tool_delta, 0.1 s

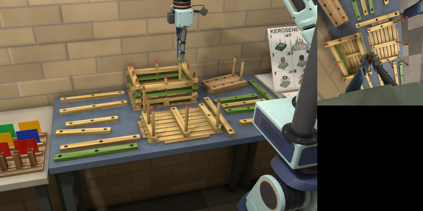R 82 466 1174, 0 100 0, 23 0 -97, 11. Base. Camera 726, 0 51 86, 100 1 0

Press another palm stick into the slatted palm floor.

R477516545500500500489
